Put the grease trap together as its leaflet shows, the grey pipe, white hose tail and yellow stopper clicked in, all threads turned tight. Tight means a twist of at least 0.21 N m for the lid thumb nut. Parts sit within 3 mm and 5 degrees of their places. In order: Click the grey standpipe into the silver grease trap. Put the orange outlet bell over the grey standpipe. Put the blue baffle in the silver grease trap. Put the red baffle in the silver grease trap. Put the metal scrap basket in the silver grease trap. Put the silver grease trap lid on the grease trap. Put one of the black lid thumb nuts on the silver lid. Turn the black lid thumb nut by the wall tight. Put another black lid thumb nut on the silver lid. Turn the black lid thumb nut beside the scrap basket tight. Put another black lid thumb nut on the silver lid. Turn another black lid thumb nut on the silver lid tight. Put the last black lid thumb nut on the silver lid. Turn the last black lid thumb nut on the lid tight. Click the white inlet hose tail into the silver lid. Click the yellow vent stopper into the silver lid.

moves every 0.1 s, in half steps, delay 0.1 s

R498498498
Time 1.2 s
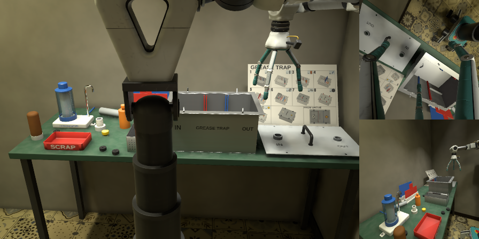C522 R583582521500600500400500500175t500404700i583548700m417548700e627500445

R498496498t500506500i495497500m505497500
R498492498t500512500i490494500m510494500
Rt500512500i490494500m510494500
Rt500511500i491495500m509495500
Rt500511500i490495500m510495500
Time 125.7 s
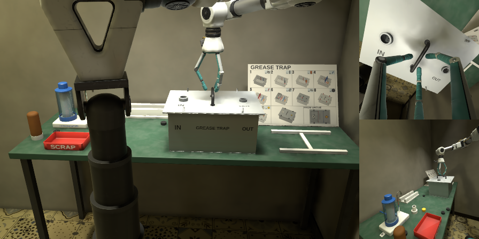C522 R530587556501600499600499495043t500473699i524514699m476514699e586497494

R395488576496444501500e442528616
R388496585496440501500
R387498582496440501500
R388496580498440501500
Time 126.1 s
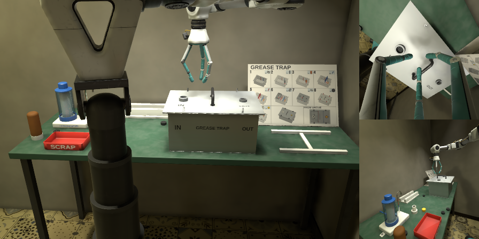C522 R515585568502600497597499523043t500472699i525514699m476514700e578500510

R388496580498442501500
R388498580498442501500
R390508581498442501500
R393524578498442501500
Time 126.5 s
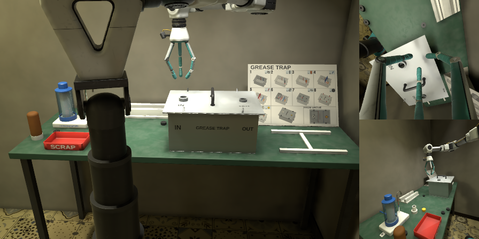C522 R496585582502600494583501555043t500472699i525514699m476514700e562505529

R408554567499450502500
R424582553500460500500
R453608532502474501500
R475622516502486501500e457548513
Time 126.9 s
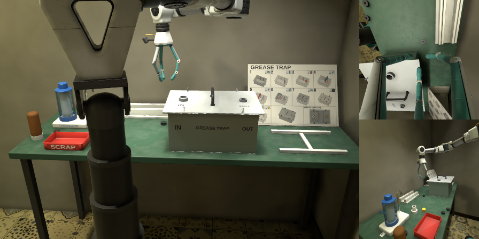C522 R480593595503600493562503578043t500472699i525514699m476514700e545510542

R491630504
R496630499
R499626498
R499616498
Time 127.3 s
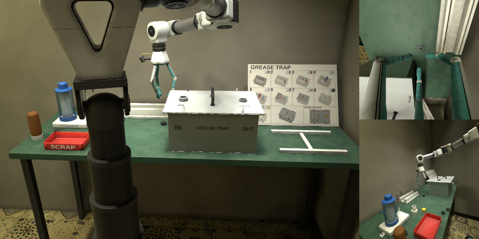C522 R477615598504600493557503582043t500472699i525514699m476514700e537519544

R499592498
R499566496
R501534498
R499514498
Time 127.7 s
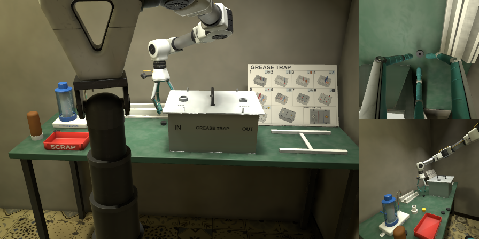C522 R477633598504600493558503582043t500472699i525514699m476514700e532528543

hold
R499498498
hold
hold
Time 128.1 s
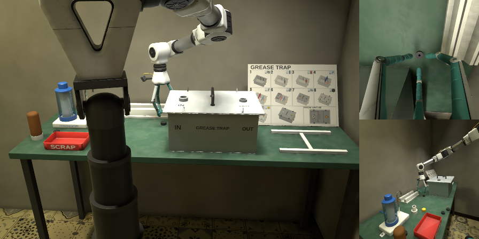C522 R477635598504600494558503582043t500472699i525514699m476514700e532528543

hold
R497514497
R497530495
R497546495
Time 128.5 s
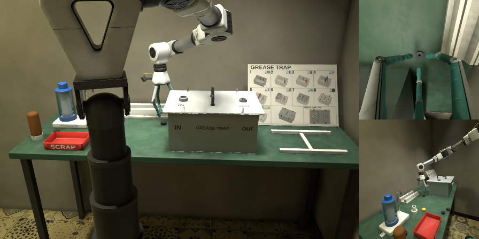C522 R477635598503600494558503582043t500472699i525514699m476514700e532528543

R499548496
R499546498
R499538498
R499526498
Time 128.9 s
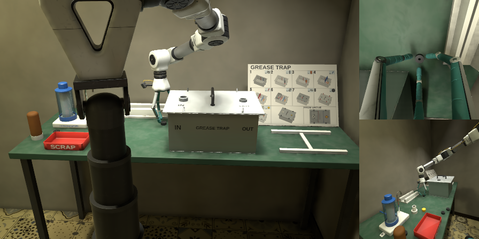C522 R477644598503600494558503582043t500472699i525514699m476514700e529532543

hold
hold
Rt500502500i498499500m503498500
Rt500508500i493496500m507495500
